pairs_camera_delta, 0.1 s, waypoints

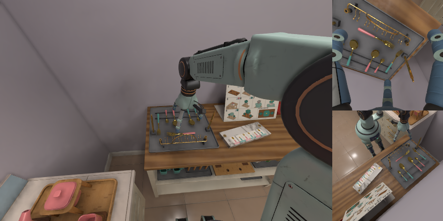R 87 35 568, 0 72 69, -100 4 -4, 142, tips 0 -82 147, 71 41 147, -71 41 147. Base. Head -3 44. Camera 673, 0 -72 -69

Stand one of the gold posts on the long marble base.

position x=+2 y=+0 z=+3 rotation rx=+1.0 ry=+0.9 rz=+0.2 thumb thumb_x=+0 thumb_y=+2 thumb_z=+0 index index_x=-2 index_y=-1 index_z=+0 middle middle_x=+2 middle_y=-1 middle_z=+0 | base forward=+0 left=+0 turn_left=+0.0 | head pan=+0.2 tilt=+0.0
